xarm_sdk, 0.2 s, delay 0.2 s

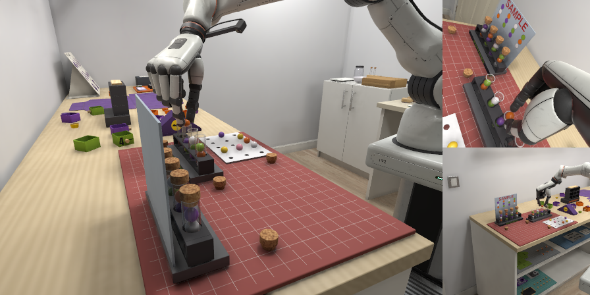R 724 -279 122, 2 1 -100, 89 45 2, 8, tips 21 44 177, 23 82 179, 9 64 89, -15 61 80, -31 59 73. Camera 1007 302 277, -52 -78 -35, -83 56 -2
arm.set_servo_cartesian([723.7, -279.1, 121.9, 178.7, -0.1, 116.7])
arm.set_gripper_position(49)
arm.move_thumb(21.2, 43.9, 177.0)
arm.move_index(22.8, 82.3, 178.9)
arm.move_middle(9.0, 63.6, 89.5)
arm.move_ring(-14.7, 60.7, 79.7)
arm.move_little(-31.2, 59.1, 72.7)

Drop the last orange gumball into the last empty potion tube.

arm.set_servo_cartesian([705.7, -278.8, 141.7, 178.7, -0.1, 116.6])
arm.set_gripper_position(171)
arm.move_thumb(21.2, 31.2, 176.3)
arm.move_index(21.5, 100.6, 178.5)
arm.move_middle(9.1, 60.3, 100.2)
arm.move_ring(-14.6, 58.5, 86.8)
arm.move_little(-30.5, 56.2, 80.9)
